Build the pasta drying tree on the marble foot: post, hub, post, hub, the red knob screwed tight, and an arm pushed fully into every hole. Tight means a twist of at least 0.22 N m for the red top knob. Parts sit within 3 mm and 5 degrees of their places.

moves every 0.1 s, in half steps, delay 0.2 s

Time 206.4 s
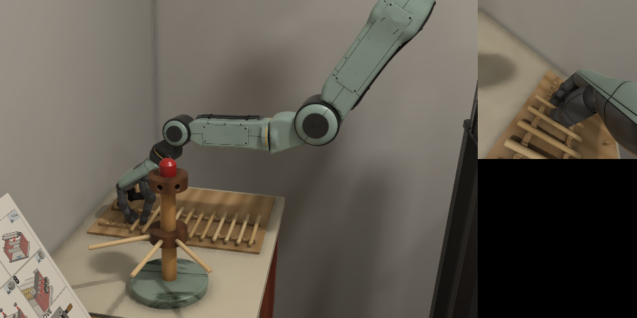C521 R442663582507600499402507518005t520545648i530568650m508568649r487548576e549586558

R498476500r500501497
R500470500
R502470500r500501497
R502478500
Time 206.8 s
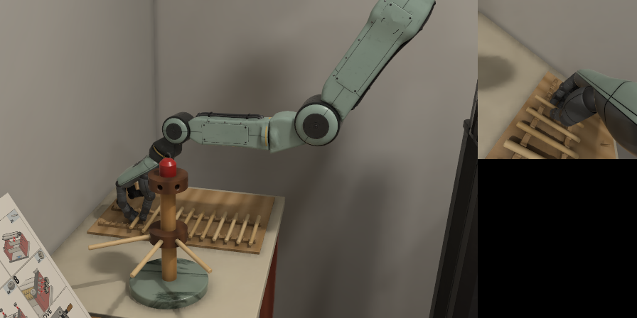C521 R442660582507600499402507518005t520545648i531568650m508568649r487549572e550586558

Rr500501497
hold
hold
R502496499500496500500r499502499
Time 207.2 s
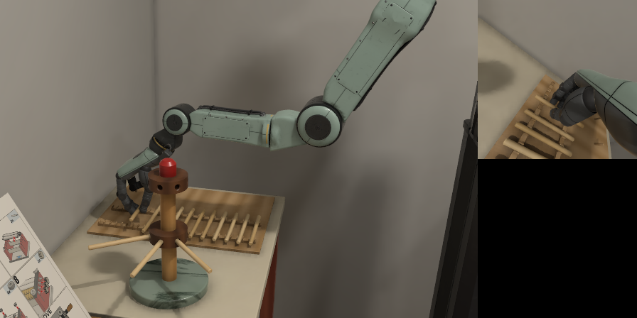C521 R442656582507600499402507518005t520545648i531568650m508568649r487550568e551587558

R513484487500486502500
R529474474498474501500
R543468465498466501500
R551468461498462501500
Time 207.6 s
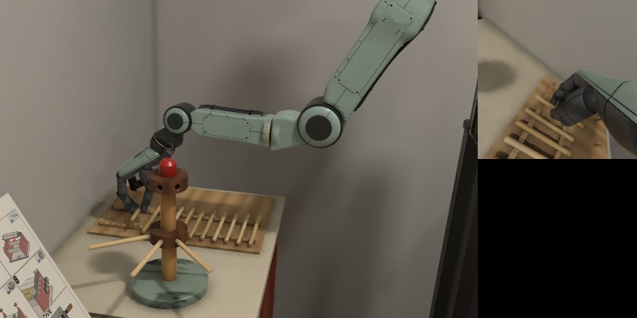C521 R444654580506600499401506511005t520545648i531568650m508568649r486552567e554588557

R553470457496462501500
R555472460496462499500
R555474460496460499500
R555474460496460499500
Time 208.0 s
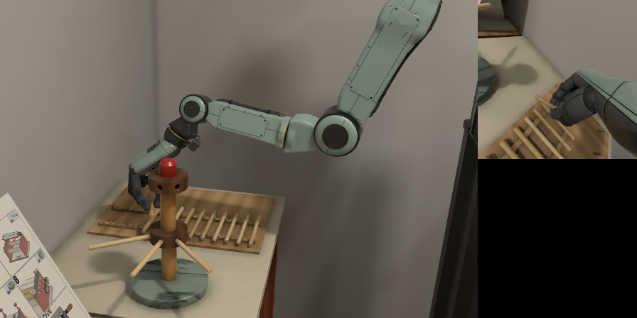C521 R455647572505600499402505483005t520545648i531568650m508568649r486552567e564592555

R557474458496462499500
R557476458498462500500
R558478456498460500500
R556478454496460501500
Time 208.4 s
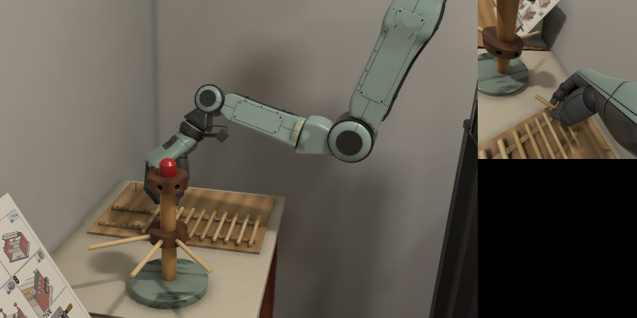C521 R468641563504600499411504455005t520545648i531568650m508568649r486552567e571594553

R557480452496462501500
R557484450496462499500
R556484446496462499500
R555486443496460501500
